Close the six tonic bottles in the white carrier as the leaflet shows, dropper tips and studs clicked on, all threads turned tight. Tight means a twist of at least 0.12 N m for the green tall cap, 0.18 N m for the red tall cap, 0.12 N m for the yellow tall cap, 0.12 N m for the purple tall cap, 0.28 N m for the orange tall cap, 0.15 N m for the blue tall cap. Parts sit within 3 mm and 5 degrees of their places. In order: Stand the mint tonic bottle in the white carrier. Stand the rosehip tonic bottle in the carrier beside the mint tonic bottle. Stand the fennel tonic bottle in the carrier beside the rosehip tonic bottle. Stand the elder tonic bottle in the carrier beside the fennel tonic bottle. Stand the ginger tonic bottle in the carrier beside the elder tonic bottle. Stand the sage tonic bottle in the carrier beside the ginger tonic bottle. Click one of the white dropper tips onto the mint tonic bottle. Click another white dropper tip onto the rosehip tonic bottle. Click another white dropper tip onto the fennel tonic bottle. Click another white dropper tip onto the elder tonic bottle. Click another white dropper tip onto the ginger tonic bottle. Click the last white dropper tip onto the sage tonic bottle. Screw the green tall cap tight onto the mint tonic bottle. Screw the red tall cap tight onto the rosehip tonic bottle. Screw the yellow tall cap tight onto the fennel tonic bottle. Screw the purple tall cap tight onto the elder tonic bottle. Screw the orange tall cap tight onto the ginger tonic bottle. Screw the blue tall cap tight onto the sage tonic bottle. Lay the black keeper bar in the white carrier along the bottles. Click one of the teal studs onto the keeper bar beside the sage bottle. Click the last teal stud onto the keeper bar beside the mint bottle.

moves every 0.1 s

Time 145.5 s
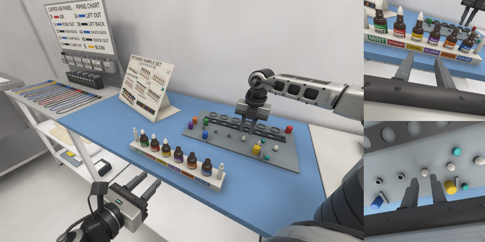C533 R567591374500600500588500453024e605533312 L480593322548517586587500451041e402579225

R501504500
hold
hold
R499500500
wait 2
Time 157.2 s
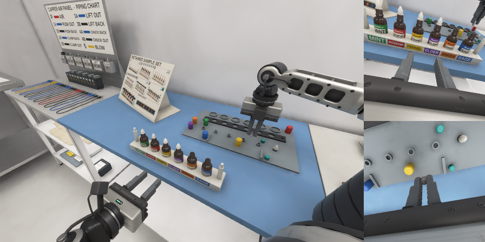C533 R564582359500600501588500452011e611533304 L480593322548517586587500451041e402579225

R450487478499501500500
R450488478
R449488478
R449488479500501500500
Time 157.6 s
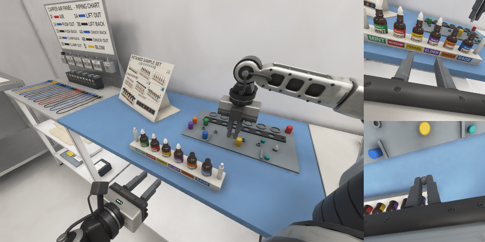C533 R541576350500600500587500451011e604532313 L480593322548517586587500451041e402579225

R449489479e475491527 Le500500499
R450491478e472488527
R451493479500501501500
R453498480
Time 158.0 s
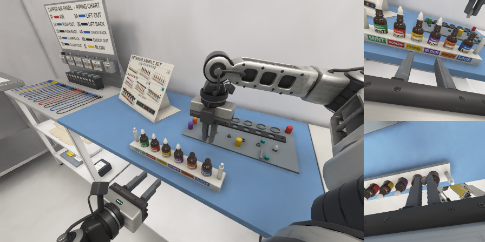C533 R520573340500600500587500450011e592528325 L480593322548517586587500451041e402579225

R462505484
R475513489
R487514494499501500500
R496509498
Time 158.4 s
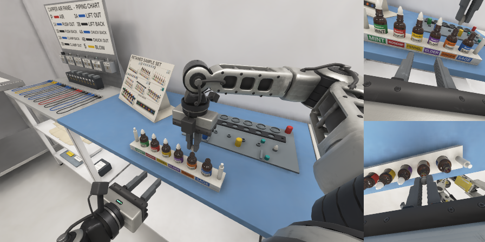C533 R510577336501600500586499450011e582527331 L480593322548517586587500451041e402579225

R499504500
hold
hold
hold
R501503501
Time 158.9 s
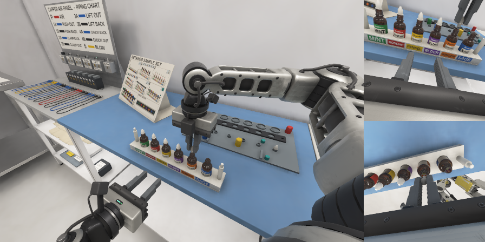C533 R510578336500600500586499450011e582528331 L480593322548517586587500451041e402579225

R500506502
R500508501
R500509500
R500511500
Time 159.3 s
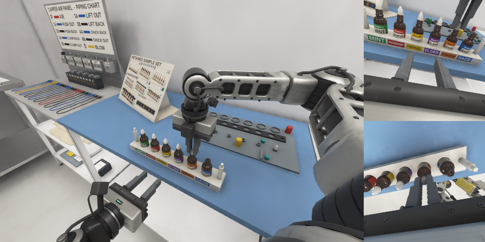C533 R510582336500600500586499449011e582529331 L480593322548517586587500451041e402579225

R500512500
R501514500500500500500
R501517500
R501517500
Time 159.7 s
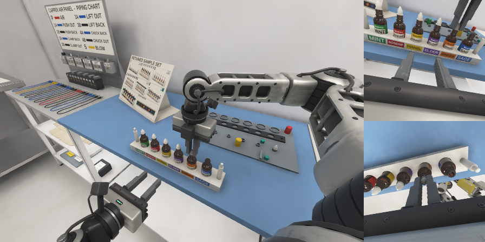C533 R510582337499600501586501450011e582530332 L480593323548517586587500451041e402580226

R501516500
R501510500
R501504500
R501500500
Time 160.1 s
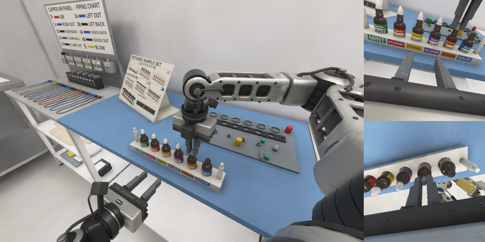C533 R510582336500600500586500450011e582529331 L480593322548517586587500451041e402579225

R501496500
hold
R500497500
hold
